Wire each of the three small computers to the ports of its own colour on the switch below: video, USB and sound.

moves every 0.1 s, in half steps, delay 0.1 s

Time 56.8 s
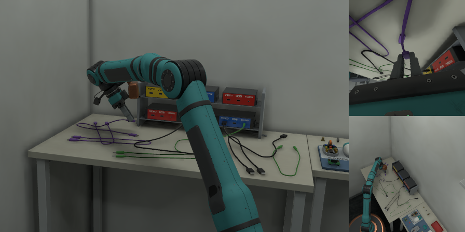C515 R461625706558582503494500600014

R462498514502420496500
R462500514503420497500
R461500514503420497500
R458500514503420497500
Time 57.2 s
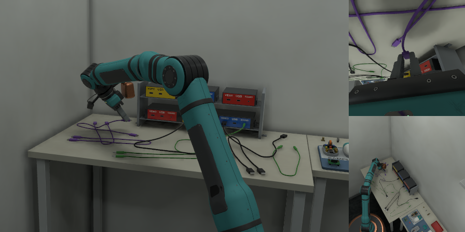C515 R455626708553580528453500588014

R457500514504420498500
R456500515504422498500
R457502514506422497500
R457502521504422499500
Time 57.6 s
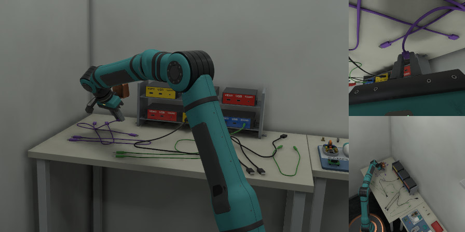C515 R448626711538579548421501561014

R467508547504428499500
R479512578505438502500
R494518604504456500500
R507520618503472501500
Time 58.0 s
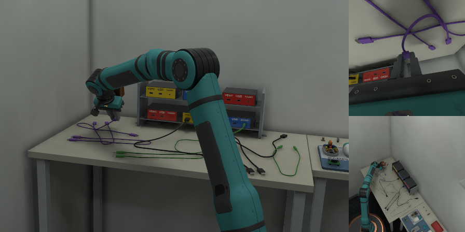C515 R443628719518578561404501528014

R517520622
R524520624
R525520623
R526520621
